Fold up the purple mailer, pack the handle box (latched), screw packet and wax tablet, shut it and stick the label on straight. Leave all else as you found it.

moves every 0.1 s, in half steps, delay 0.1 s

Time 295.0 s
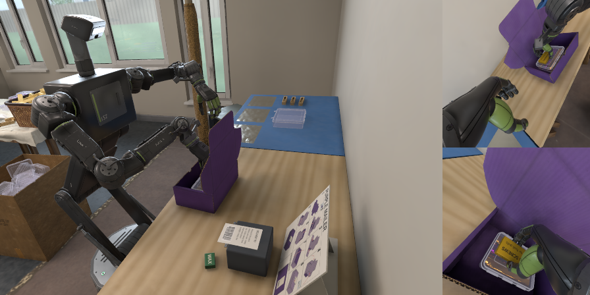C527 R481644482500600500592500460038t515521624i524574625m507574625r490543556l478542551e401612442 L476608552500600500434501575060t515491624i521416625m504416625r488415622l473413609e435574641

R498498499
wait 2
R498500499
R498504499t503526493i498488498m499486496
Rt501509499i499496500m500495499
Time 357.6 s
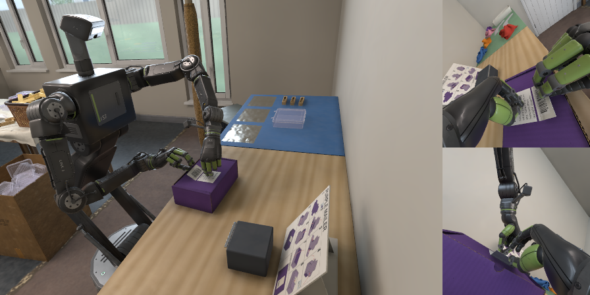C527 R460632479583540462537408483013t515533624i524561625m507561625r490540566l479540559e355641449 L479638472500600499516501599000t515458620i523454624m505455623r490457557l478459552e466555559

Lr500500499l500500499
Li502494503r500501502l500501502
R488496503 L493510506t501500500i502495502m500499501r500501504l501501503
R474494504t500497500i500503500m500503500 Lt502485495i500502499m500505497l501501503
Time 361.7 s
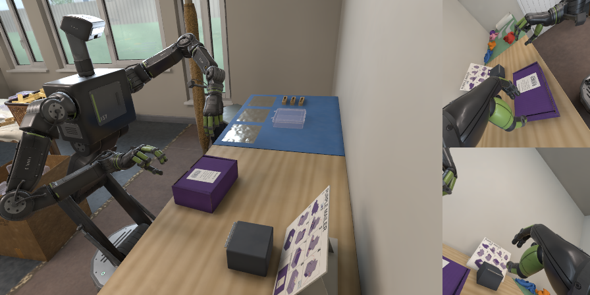C527 R443611446583540462537409483039t515520624i524574625m507574625r490540566l479540559e334622419 L482608506500600500516500599046t515484625i524423626m506423626r490459566l478461559e460536594

done
